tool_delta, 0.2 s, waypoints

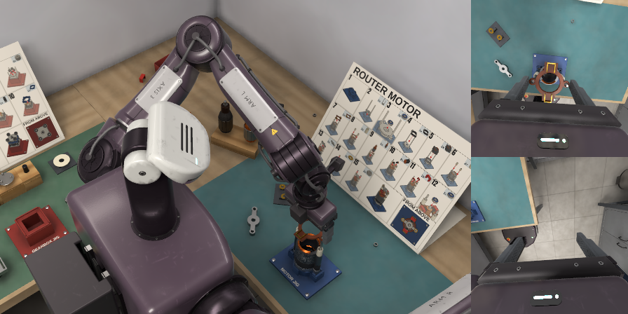R 408 931 352, 0 100 0, 59 0 -81, 110. L 167 1089 751, 13 99 11, 64 0 -77, 84. Base. Camera 1269, 0 75 66, 100 0 0

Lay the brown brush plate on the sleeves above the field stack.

R500500500500500500500 L497499518500500500490 B500500500
